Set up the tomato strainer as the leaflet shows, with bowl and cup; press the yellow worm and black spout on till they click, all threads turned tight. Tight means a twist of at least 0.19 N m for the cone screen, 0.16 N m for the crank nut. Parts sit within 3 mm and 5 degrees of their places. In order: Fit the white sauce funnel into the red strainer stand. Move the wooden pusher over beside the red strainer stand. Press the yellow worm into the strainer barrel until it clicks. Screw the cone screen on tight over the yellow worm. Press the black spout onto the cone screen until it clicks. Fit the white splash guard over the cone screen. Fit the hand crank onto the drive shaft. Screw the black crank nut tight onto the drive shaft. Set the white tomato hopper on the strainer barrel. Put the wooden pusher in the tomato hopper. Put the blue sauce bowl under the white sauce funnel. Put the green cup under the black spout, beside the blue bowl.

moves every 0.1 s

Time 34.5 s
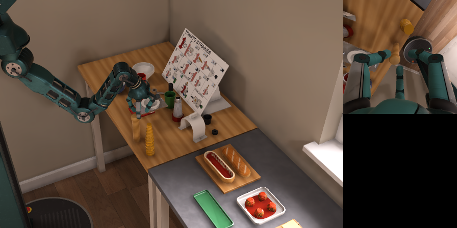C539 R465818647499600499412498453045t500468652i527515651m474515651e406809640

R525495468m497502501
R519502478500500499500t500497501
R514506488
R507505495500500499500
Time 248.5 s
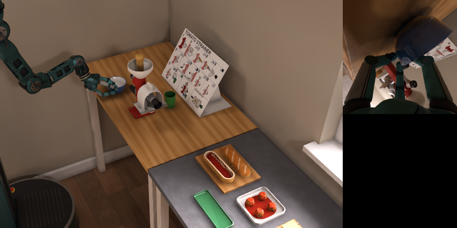C539 R421858744589545506541415533015t500484652i514508652m487507653e331816699

Rt500504500i496497500m505497500
Rt500504500i496498500m505497500
Rt500504500i495497500m505497499
Rt500504500i500500499m506497499
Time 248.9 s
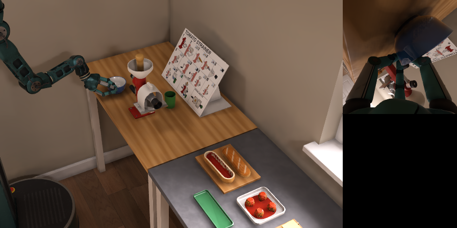C539 R421858744589545506541415533006t500489652i511506653m491505654e331816699

Rt500505500i500500499
Rt500505497i490494494m510495494
Rt500515490i475486484m523487482
Rt500525481i464479470m533481468
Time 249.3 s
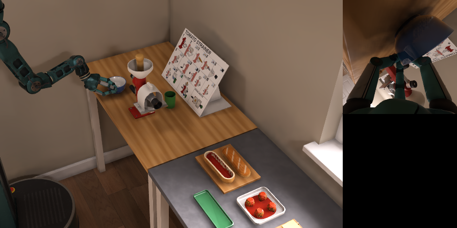C539 R421858744589545506541415533001t500492651i511506652m494503653e331816699

Rt500527480i463478466m535480465
Rt500525481
R500493500i464479467m534480466
R500482501
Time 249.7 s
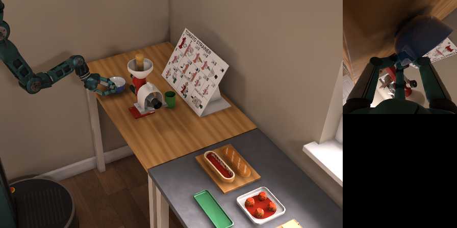C539 R421857744589545506541415533000t500494650i510506652m495503652e331816699

R498474498500499500500
R494471492501498501500
R484474479501496503500
R472479464501492505500
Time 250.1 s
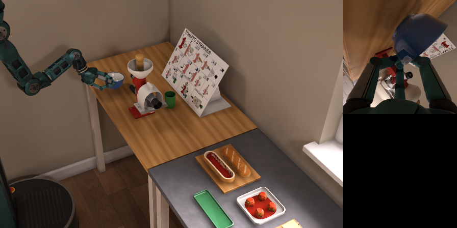C539 R418845740588547509542416534000t500494650i510506652m495503652e328817695

R463483454502489506500
R460484452503488506500
R465486460502490505500
R474490472501493503500
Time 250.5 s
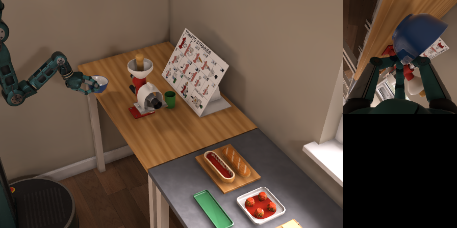C539 R402839721580555525543419539000t500494650i510506652m495503652e313820680

R485494485500496502500
R495498494
hold
hold
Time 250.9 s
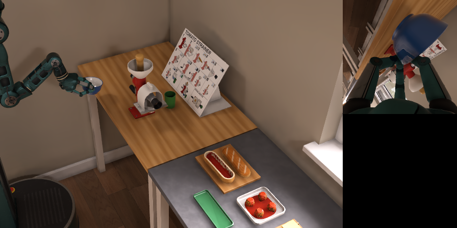C539 R398838717578556528543420541000t500494650i510506652m495503652e309820678

hold
hold
hold
hold
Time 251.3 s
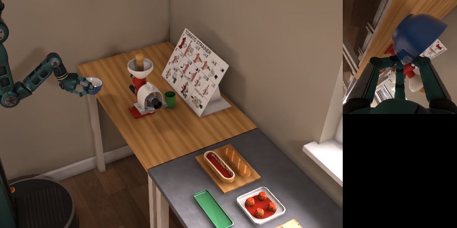C539 R398838717578556528543420541000t500494650i510506652m495503652e309820678

R500500500501500500500 B500500497
B500500486
B500500471
B500500456
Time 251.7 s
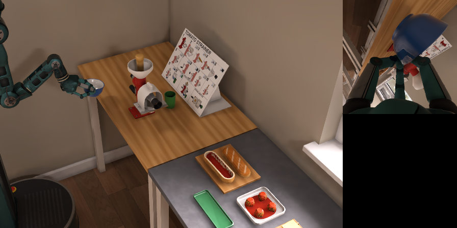C539 R400838711579556523546420538000t500494650i510506652m495503652e309820677

B500500445
R500499499 B500500436
R500499499 B500500431
B500500429
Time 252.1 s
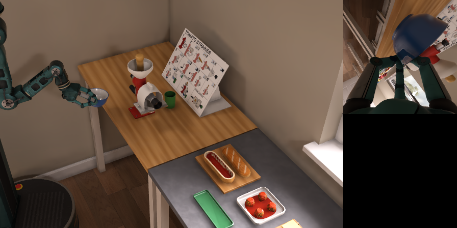C539 R405838688582556507552420528000t500494650i510506652m495503652e310820674

B501500430
R500500500 B501500434
B501500442
B501500453
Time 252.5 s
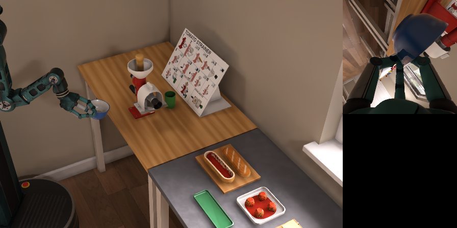C539 R406838667582556491557420518000t500494650i510506652m495503652e310820671

B501500466
B501500480
R500499501 B502500492
R500499502 B507500494
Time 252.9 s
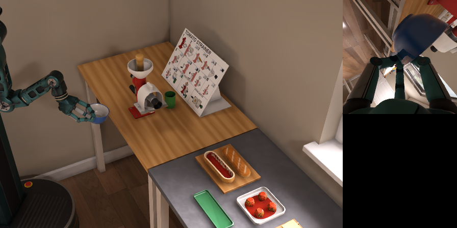C539 R406838661582556487557419515000t500494650i510506652m495503652e310820670

B516500486
B526500473
R503502498 B535499460
B543498451
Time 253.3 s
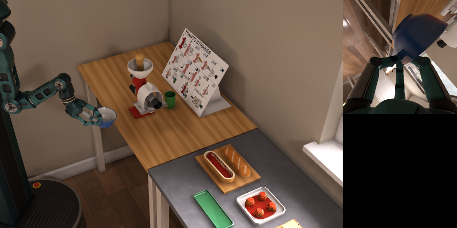C539 R417837651581556481558419511000t500494650i510506652m495503652e320820667

R502501498 B550497445
B556496440
B560496437
B564495435
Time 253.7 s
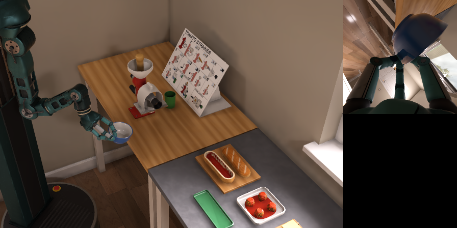C539 R436838624576556468559419500000t500494650i510506652m495503652e342820657

B567494432
R500500498 B569494432
B569494435
B567494437
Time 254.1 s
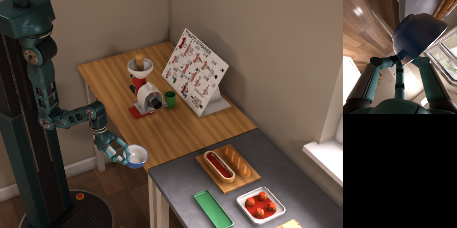C539 R452838588568556452558420488000t500494650i510506652m495503652e366820640

B564495441
B560495447
B555496451
R499499501 B548496457
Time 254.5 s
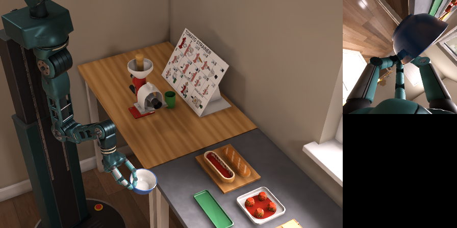C539 R460838555558556442555420478000t500494650i510506652m495503652e385820621

B541497465
B533498473
B524498481
R499498503 B515498488
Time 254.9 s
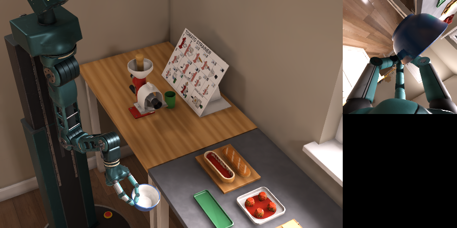C539 R463838538553556437553420473000t500494650i510506652m495503652e395820609

B506498498
B500498510
B499498525
R500499502 B500498540
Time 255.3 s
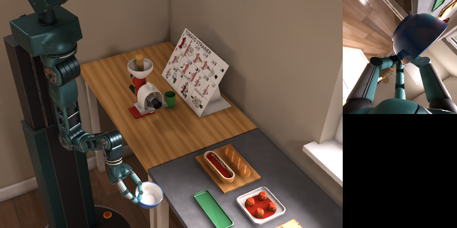C539 R467837543557556440554419476000t500494650i510506652m495503652e396820608

B500498553
B500498561
B500498562
R500499501 B501498557
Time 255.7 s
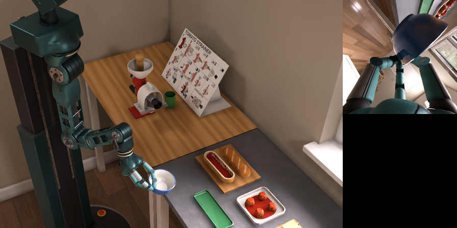C539 R480838560567556451558420487000t500494650i510506652m495503652e398820611

B501498546
B501498532
R499500499 B500498515
hold
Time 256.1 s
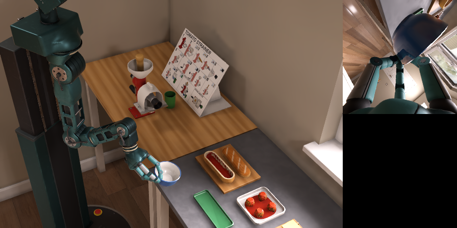C539 R485838568570556457559420492000t500494650i510506652m495503652e399820612

R499499499
hold
hold
hold
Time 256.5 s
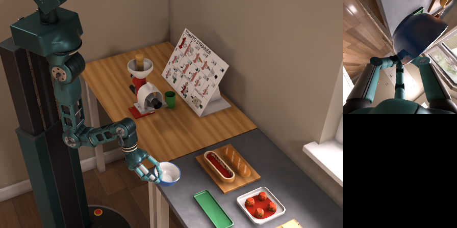C539 R485838567570556456559420491000t500494650i510506652m495503652e399820612

R502501510501492501500 B500500500
R504503522503483501500
R506506533504475502500
R507507541505470502500
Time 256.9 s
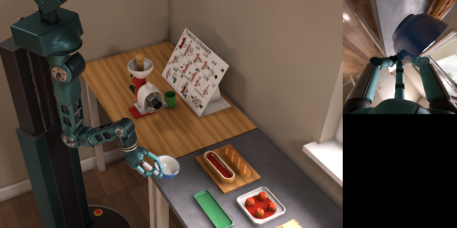C539 R487840578578559480561421505000t500494650i510506652m495503652e398820612

R507507545505467502500
R505507546505466501500
R504508547505466500500
R502508548505466498500
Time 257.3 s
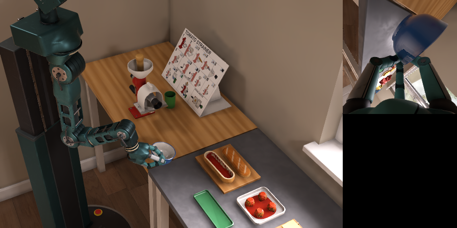C539 R489843601576560525553421530000t500494650i510506652m495503652e397820613

R499508549505466497500
R497508550505466496500
R496509550505466495500
R495510550505466494500
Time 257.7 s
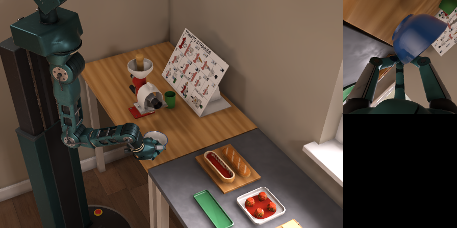C539 R486847624556552564528415545000t500494650i510506652m495503652e397820612

R495511551505467493500
R494511552505468492500
R494513552505470493500
R495515550504473494500
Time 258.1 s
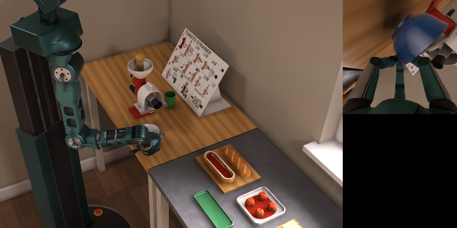C539 R482852647524542587496411545000t500494650i510506652m495503652e401820611

R498513543502481495500
R500509536501489497500
R502505532501495498500
R504502530
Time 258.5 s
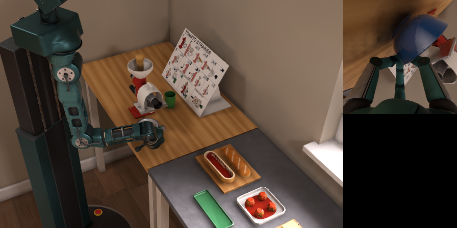C539 R482856664512540591485410541000t500494650i510506652m495503652e406820611

R504500529
R505499528
R505500528
R504501528
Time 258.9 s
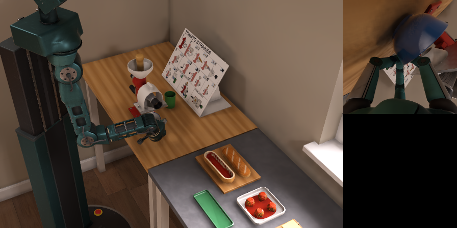C539 R483856677513540591485410541000t500494650i510506652m495503652e410820613

R504500526
R503500521
R501499512
hold
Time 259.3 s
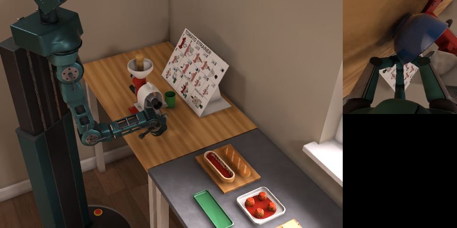C539 R484856684513540591485410541000t500494650i510506652m495503652e413819615

R500499499500500501500
hold
hold
hold
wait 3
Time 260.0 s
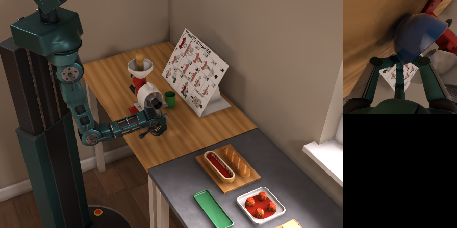C539 R484856684513540591486410542000t500494650i510506652m495503652e413819615

R500502500
R500504500501500501500
R500504500
R500504500
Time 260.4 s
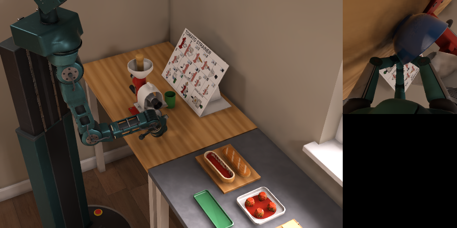C539 R484858684512539591486410541000t500494650i510506652m495503652e413819615

hold
Rt500524482
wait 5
Rt500521485i467481471m531482471
Rt500508494i481489486m516491486
Rt500492501i500500498m495503498
Rt500486503i508504501m488507501
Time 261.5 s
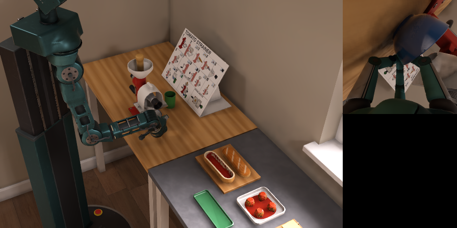C539 R484858684512539591487410541004t500491649i511506652m493504650e413819615

Ri509505501m487507502
Rt500490503i508505501m488507503
Rt500497501i503502500m495503501
Rt500499500m499500500
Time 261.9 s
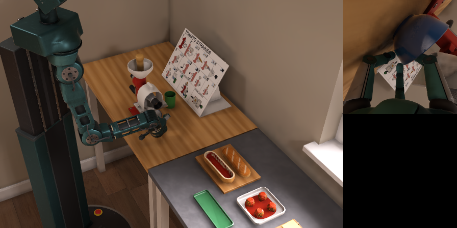C539 R484858684512539591487410541027t500479653i519511653m481511653e413819615

R499496494
R498489485
R496484478
R495482476
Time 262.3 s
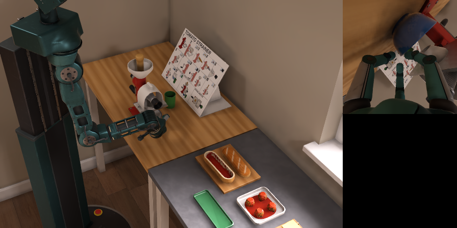C539 R483853677512540591487410541026t500479653i518511652m482510653e411820613

R496486475
R496493475
R497498480
hold
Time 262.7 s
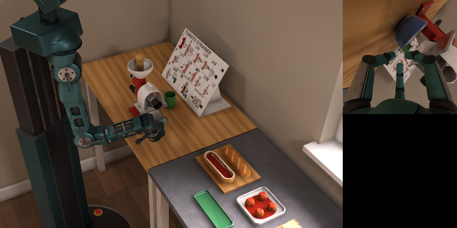C539 R482850667512539591487410541026t500479653i518511652m482510653e408820612

hold
hold
R500500500
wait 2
R508500498502505506500t500497500i502501500m498501500
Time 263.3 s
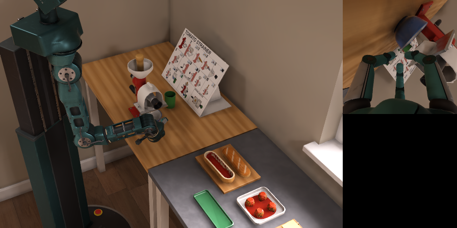C539 R482850667513539591488409541026t500479653i518511652m482510653e408820612

R516500496504510513500t500492500i507504500m493504500
R524499495506515519500t500487500i511507500m488507500
R529498495506519524500t500483500i515509500m485509500
R531497496506521526500t500482500i516509500m484509500
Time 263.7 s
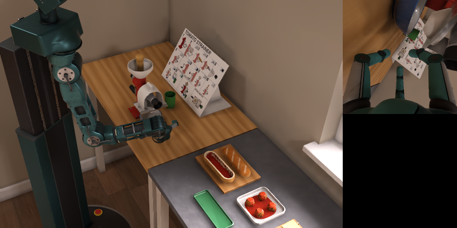C539 R494849666523538590526409531055t500464653i530518653m470518653e418819612

R530496498506521527500t500482500i517510500m483510500
R528494502506521527500t500487500
R527493505505521527500
R525492507504521527500
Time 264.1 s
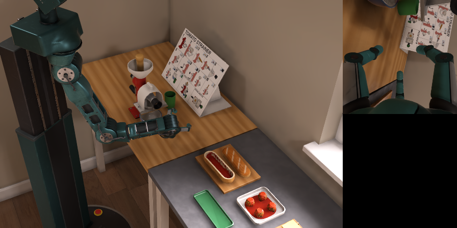C539 R506847667535543583568427509086t500448653i544526653m456526653e431815613

R523491510504522527500
R521491513503522527500
R519491515502521527500
R516491518500521527500
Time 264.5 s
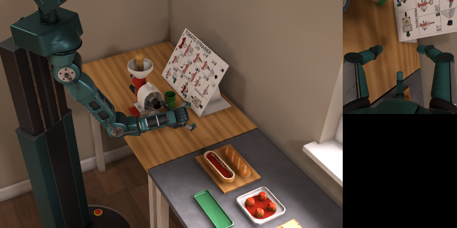C539 R515843673540557572590461481087t500448653i545526652m455526653e442810617

R512491521499522527500
R508492524498523527500
R504493526497523526500
R501493528497523526500
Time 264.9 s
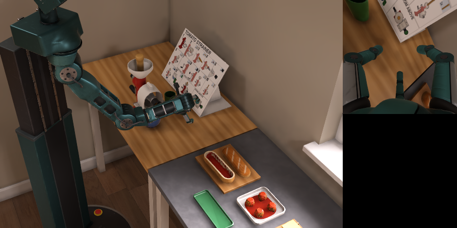C539 R518840684535575556587496451087t500448653i545526652m455526653e450805624

R498494530497523526500
R495495531497523526500
R493496532497523525500
R491496532496524525500
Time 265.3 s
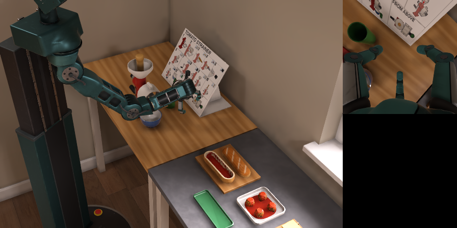C539 R515839697519589541561521424087t500448653i545526652m455526653e454799633

R489497531496524525500
R486497530496524524500
R484498530496524524500
R483500530497525524500
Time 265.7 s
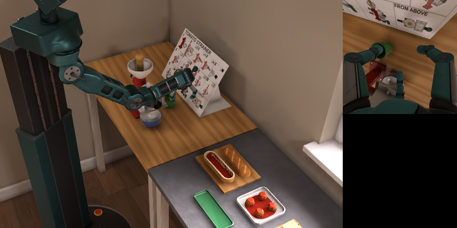C539 R508838710497595530519530407087t500448653i545526652m455526653e456793642

R481501529497525524500
R480502526497523524500
R480502524497521522500
R484502518498517516500
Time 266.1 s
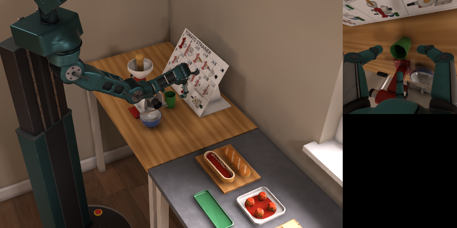C539 R499839722475592529477524406087t500448653i545526652m455526653e456790649

R489501512499512511500
R494501506499506506500
hold
hold
R501500499
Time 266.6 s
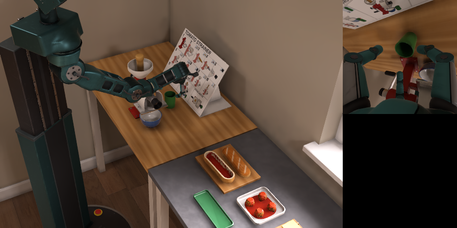C539 R496839724471591530468521407087t500448653i545526652m455526653e455789650

hold
hold
hold
R499511500
R498521500501500500500
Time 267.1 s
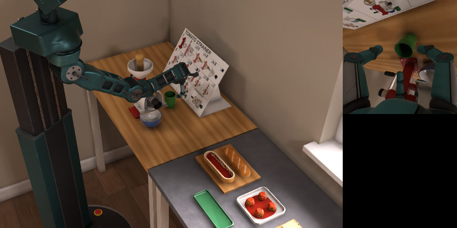C539 R496841724471591530468521407087t500448653i545526652m455526653e455789650

R498524500
R499521500
R499518501
R499516501
